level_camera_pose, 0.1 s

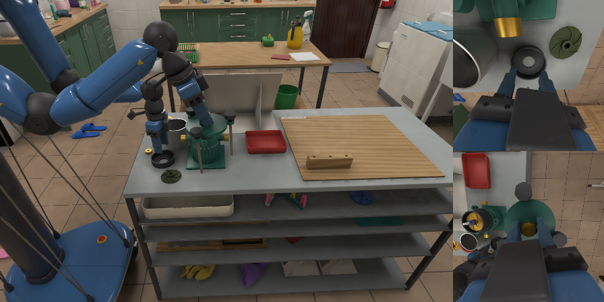R -59 365 646, 38 92 10, 24 0 -97, 36. L -253 604 855, -1 100 0, -20 0 -98, 49. Base. Camera 682, -1 59 80, 100 1 0
R485591412538592510524500403036 L437651464499600500480500402049 B500500500

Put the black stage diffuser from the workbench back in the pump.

R485591412538592510524500403000 L436652464499600500480500402049
